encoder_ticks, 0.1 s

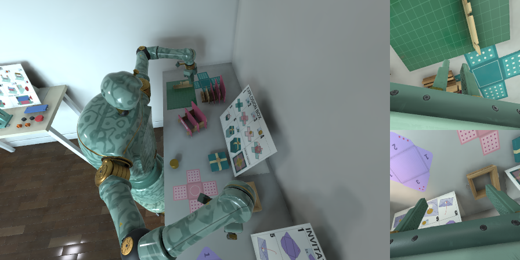R joints 132 51 -94 78 -133 144 152, 554 -364 1080, 0 0 -100, 0 100 0, 110. L joints 91 104 -78 112 126 -106 19, 354 540 879, 0 0 -100, 39 92 0, 22. Torso joints 203. Base. Camera 493 -461 1727, -9 56 -82, 100 5 -7
3555,2629,976,2932,536,3681,3776,110,3085,3233,1161,3322,3484,838,2266,22,203,0,0,2048

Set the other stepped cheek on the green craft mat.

3555,2629,976,2932,537,3681,3776,110,3083,3161,1174,3303,3481,819,2151,22,203,0,0,2048
